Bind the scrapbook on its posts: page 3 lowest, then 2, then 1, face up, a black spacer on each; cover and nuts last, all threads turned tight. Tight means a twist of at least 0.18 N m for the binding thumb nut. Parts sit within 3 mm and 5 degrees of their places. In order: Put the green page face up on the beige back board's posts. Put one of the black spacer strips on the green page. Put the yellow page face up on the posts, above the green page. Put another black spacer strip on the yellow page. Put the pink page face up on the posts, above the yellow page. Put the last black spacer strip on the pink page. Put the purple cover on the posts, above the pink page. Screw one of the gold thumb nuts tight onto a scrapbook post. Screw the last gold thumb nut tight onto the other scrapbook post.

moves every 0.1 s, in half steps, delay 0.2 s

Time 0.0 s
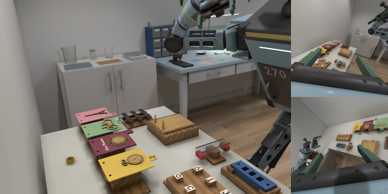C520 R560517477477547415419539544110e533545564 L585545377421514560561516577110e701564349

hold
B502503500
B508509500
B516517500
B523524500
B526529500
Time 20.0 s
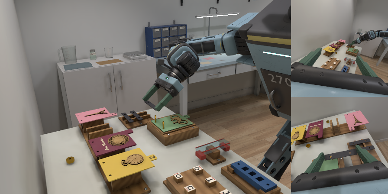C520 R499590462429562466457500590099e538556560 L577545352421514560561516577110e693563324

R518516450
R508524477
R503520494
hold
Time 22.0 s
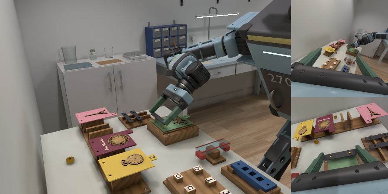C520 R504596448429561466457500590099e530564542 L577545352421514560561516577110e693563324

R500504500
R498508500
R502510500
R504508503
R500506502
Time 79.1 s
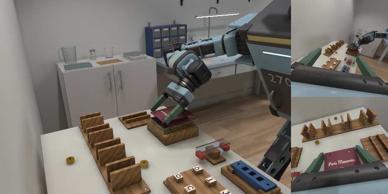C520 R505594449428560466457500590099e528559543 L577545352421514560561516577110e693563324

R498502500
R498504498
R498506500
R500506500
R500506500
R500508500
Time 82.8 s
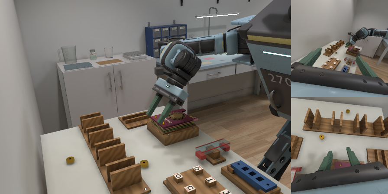C520 R500591434446580474432477569044e522549525 L577545352421514560561516577110e693563324

R484504449547416487500
R486504451543414487500
R486502451537416486500
R488502451531418485500
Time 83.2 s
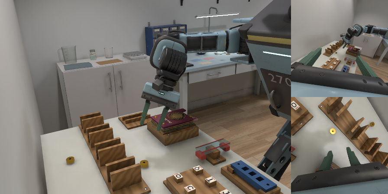C520 R496592423466593483406466506044e520541509 L577545352421514560561516577110e693563324

R487502455527418482500
R488506460523420482500
R490510464519422481500
R491520470515420484500
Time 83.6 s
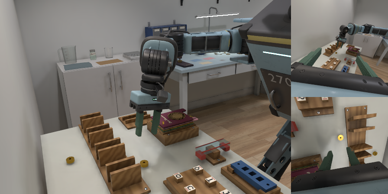C520 R494592413485599492419484443044e522539491 L577545352421514560561516577110e693563324

R492544476508412489500
R493564483503410494500
R493560491502422498500
R496544497500442502500
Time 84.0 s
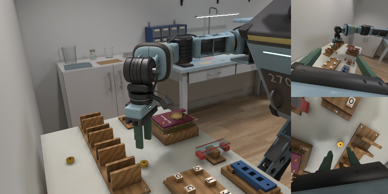C520 R492597406500600499465499406044e528542474 L577545351421514560561516577110e693563324

R500522500500468502500
hold
R500500500
hold
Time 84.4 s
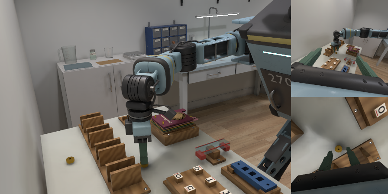C520 R491607404500600500508500400044e530547471 L577545352421514560561516577110e693563324

hold
R498510502
R497520504
R499526504
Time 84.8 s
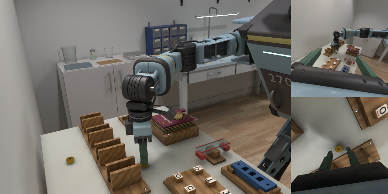C520 R491607404500600500508500400044e530547471 L577545352421514560561516577110e693563324

R499524504
R500522502
R500518502
R500512500
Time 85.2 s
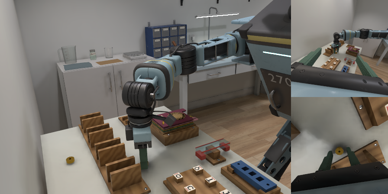C520 R491612405500600500508500400044e530550471 L577545352421514560561516577110e693563324

hold
hold
R500500500500500500460
R500500500500500500460
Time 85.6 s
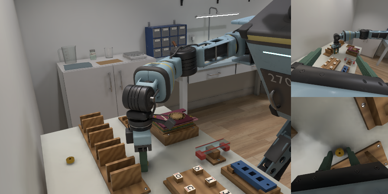C520 R491614405500600500508500400044e530551471 L577545352421514560561516577110e693563324

R500500500500500500460
hold
hold
hold
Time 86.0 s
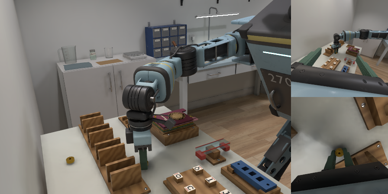C520 R491614405500600500508500400023e530551471 L577545352421514560561516577110e693563324

R500484500
R500466500
R500442500
R502424502500498500500
R504414511500486500500
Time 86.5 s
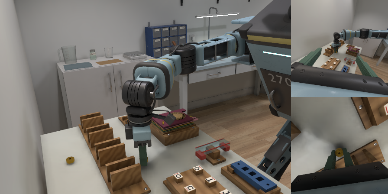C520 R491610405500600500508500400023e530549471 L577545352421514560561516577110e693563324

R512418526500470498500
R522446548500454498500
R533478570500444500500
R541496584500436500500
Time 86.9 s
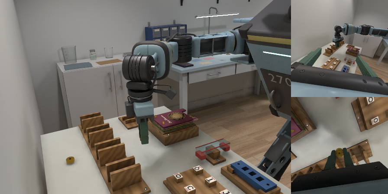C520 R493592409500600500523500403023e527541477 L577545351421514560561516577110e693563324

R542498586500432498500
R541500584500430498500
R540500580500430498500
R530502562500442498500
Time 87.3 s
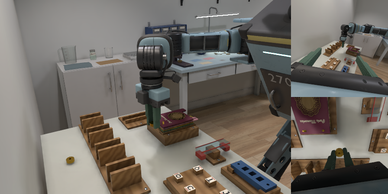C520 R501591427499600500565501424023e521539499 L577545352421514560561516577110e693563324

R521502544500456498500
R513502522500474498500
hold
hold
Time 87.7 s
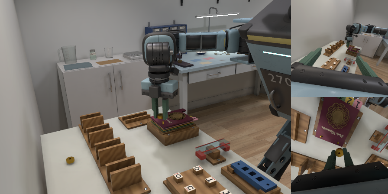C520 R507591439500600500589500455023e520540514 L577545352421514560561516577110e693563324

hold
hold
R503506507
R508512513
R509516518
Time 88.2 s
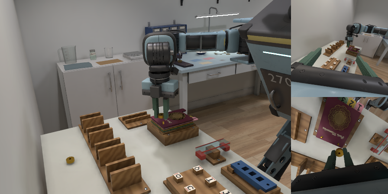C520 R507591439500600500590500456023e520540515 L577545352421514560561516577110e693563324

R508514515e501498516
R505512509
R500510502
R500508500
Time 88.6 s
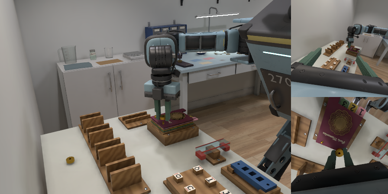C520 R509595442500600500590500456023e520541518 L577545352421514560561516577110e693563324

R500506500
R500506500
R500508500
hold
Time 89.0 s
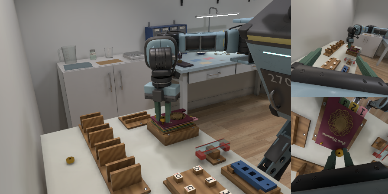C520 R509596442500600500590500456023e520541519 L577545352421514560561516577110e693563324

hold
R500502500
R500498500
R500494500
R500492500
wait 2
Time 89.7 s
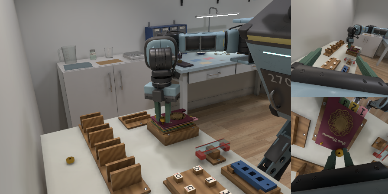C520 R509596442500600500590500456023e520542518 L577545352421514560561516577110e693563324

hold
R500500498
R498500498
R498502498
R500504500
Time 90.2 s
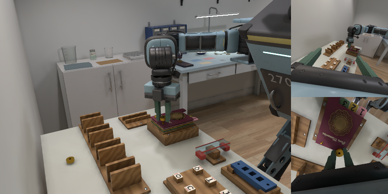C520 R509595442500600500590500456023e520541518 L577545352421514560561516577110e693563324

R500506500
R500508500
hold
hold
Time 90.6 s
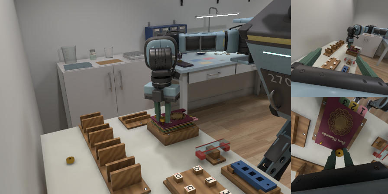C520 R508596442500600500590500456023e520542518 L577545352421514560561516577110e693563324

hold
R500502500
R500506500
R500506500
R500506500500508500500
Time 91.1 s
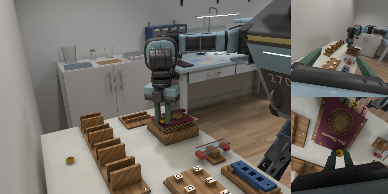C520 R508597442500600500590500456023e520542518 L577545352421514560561516577110e693563324

R502504500500548500500
R502502500502592500500
R502500500500614500500
R502500498500618498500e500496500
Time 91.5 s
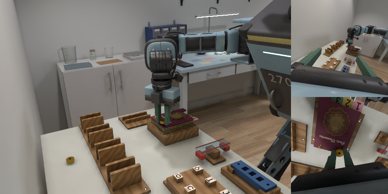C520 R508598442499600500577500436023e520543518 L577545352421514560561516577110e693563324

R502500498500618498500
R502500498500618500500
R502500498500618500500
R503500496498618500500
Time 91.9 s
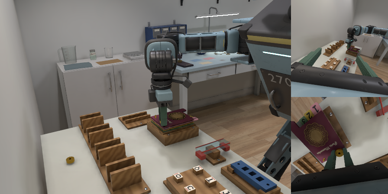C520 R508598442500600501501501400023e520542518 L577545352421514560561516577110e693563324

R503500496498618500500e500498500
R501500496498618500500
R501500494498618500500
R501500494498618500500
